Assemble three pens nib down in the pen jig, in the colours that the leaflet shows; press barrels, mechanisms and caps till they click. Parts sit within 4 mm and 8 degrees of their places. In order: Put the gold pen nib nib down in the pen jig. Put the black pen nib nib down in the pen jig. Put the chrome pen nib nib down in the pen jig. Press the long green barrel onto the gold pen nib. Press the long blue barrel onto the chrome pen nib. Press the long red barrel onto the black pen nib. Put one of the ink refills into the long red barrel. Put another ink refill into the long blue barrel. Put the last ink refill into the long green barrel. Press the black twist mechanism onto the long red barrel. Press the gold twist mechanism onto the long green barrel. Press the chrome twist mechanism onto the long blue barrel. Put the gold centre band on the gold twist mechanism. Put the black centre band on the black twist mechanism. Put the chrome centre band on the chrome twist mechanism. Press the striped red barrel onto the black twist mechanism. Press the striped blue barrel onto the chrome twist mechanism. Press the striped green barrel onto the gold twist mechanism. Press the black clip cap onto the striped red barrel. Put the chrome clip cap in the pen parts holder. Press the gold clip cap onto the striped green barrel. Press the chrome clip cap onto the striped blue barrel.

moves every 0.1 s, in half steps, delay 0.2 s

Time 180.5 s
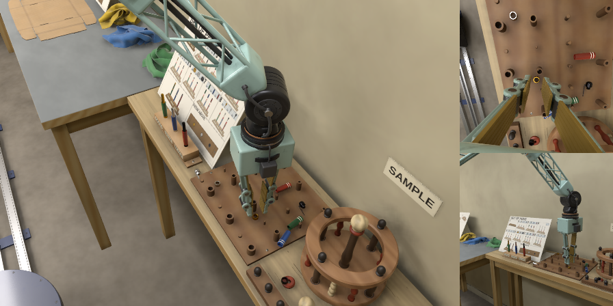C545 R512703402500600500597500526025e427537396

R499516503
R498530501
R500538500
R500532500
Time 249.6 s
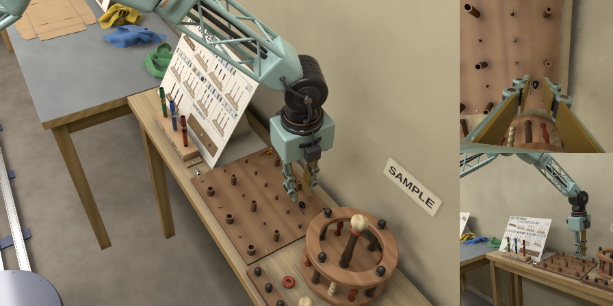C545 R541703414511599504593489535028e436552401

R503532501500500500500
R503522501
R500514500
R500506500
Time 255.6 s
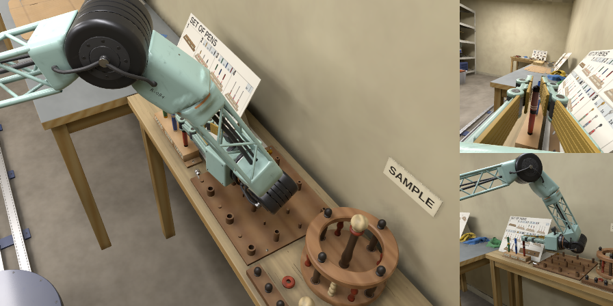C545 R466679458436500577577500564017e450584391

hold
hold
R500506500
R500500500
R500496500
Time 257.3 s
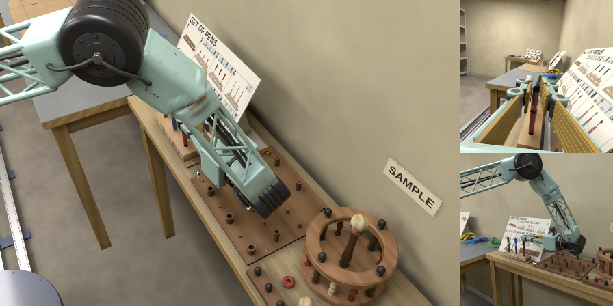C545 R466679458441501581581503559026e449580389

hold
hold
R504498494
R510494486499500498500
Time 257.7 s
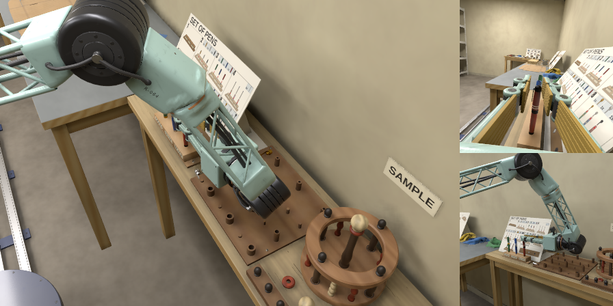C545 R466679458441501581581503559026e449580389

R514482479497500484500
R516472478494498468500
R511468484489494449500
R508474493487492437500
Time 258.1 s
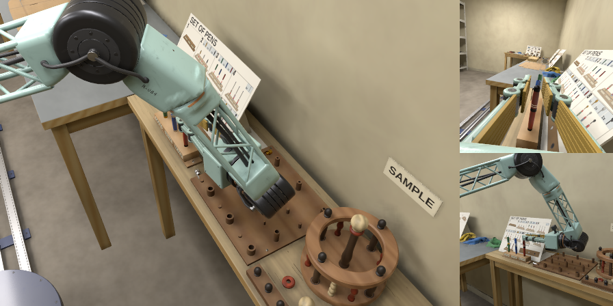C545 R468675454441509581580495559026e447574387

R502476499486486431500
R499482504484482432500
R497488509482478432500
R493492511480474435500
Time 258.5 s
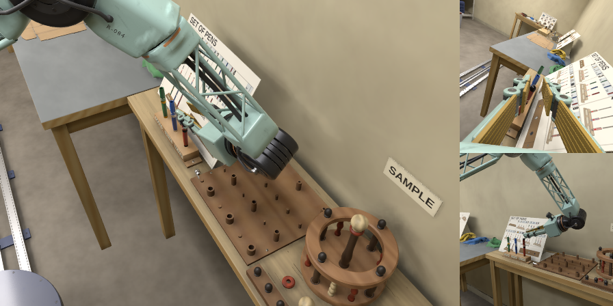C545 R469671454447541574566465567026e435549390

R494494513477470438500
R492496515475466439500
R491498516474464441500
R491500516471462444500
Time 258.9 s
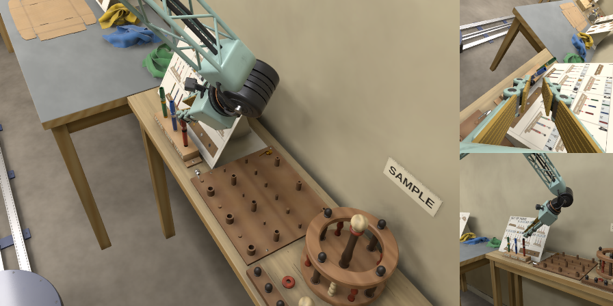C545 R468670457459571557530451582026e419527400

R491502516470458447500
R489504518467456450500
R489506516466456454500
R491508516463456459500
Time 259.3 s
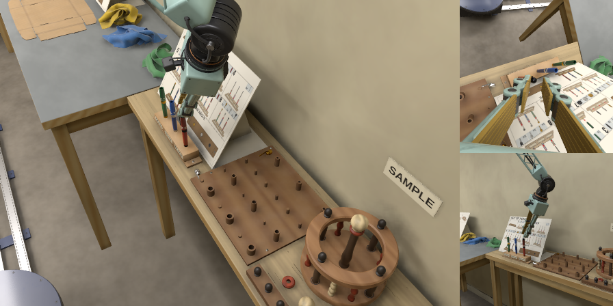C545 R466670460477592532487464592026e402512413

R494506513465460465500
R496506512470466472500
R496506506477476482500
R497506503484486491500
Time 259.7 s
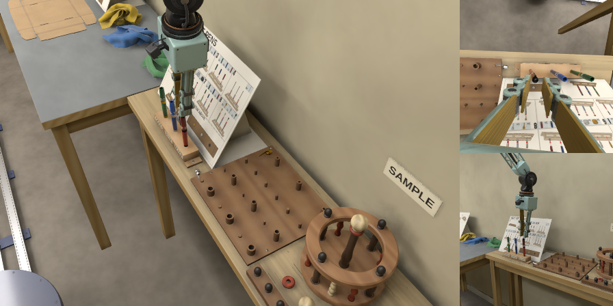C545 R464672463496600507454492588026e390505425

R500504500492494494500
hold
hold
hold
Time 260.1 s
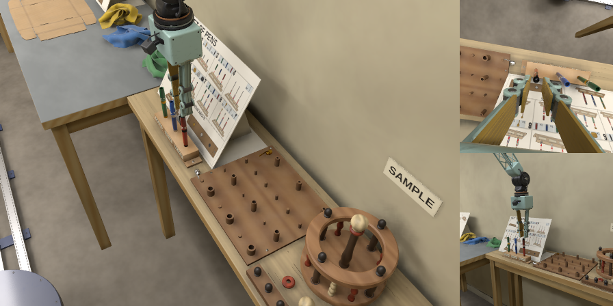C545 R464672463501600500448500585026e387504428

R499496496500490500500
R499492490500474500500
R496488474500452500500
R493490460500434500500
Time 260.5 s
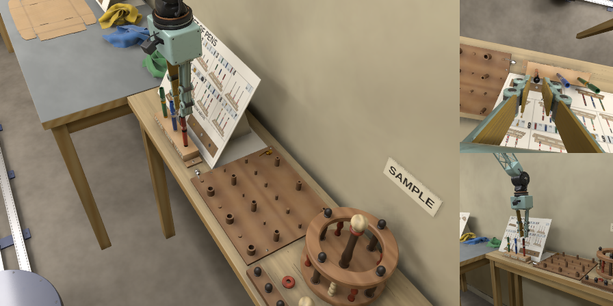C545 R464671462501600500440500580026e387504428

R492502450500426500500
R492516450498424501500
R497534453498424501500
R502550455498422501500
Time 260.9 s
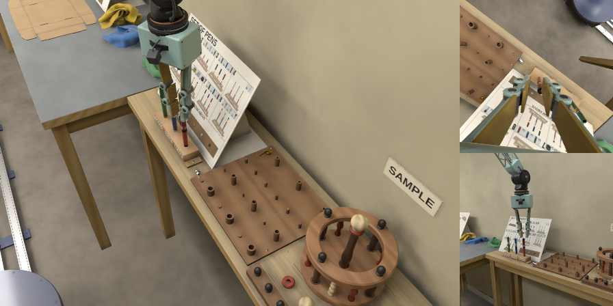C545 R463672453501600501408500540026e386502423

R510568461498424501500
R522592472498428501500
R530606484500436500500
R535602497499452498500
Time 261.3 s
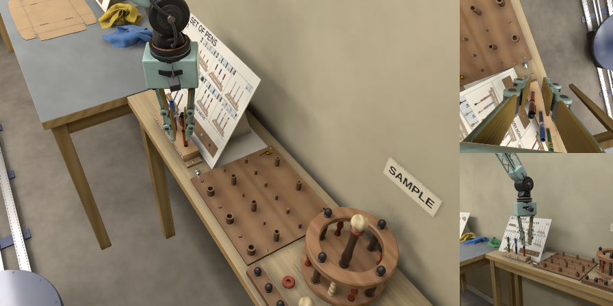C545 R464686444499600500401500485026e396509421

R528580503499468496500
R523550505499482496500
R514530504499492496500
R507510502501498496500
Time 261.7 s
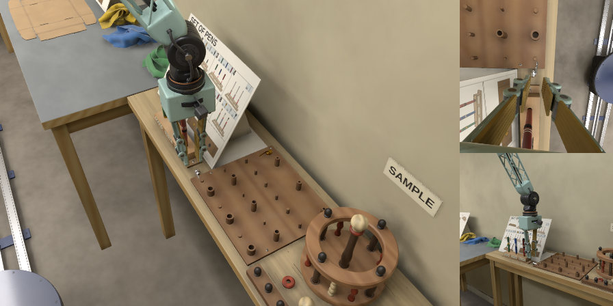C545 R471704444498600500409498459026e409522424

hold
R500500500
hold
R500504500
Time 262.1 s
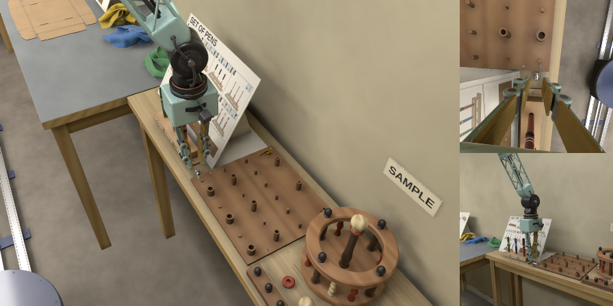C545 R471705444500600500409500458026e409522424

R500518500
R502530499501502497500
R502534499
R500528500
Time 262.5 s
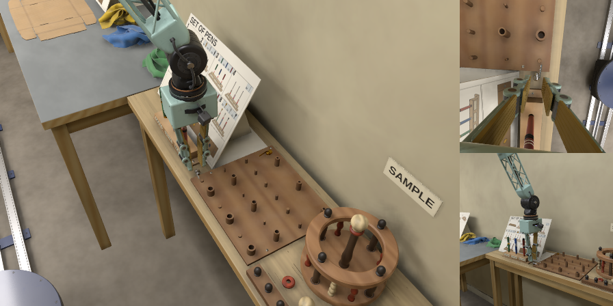C545 R472709444501600500409501458026e411524425

R500520500
R500514500
hold
R500502500
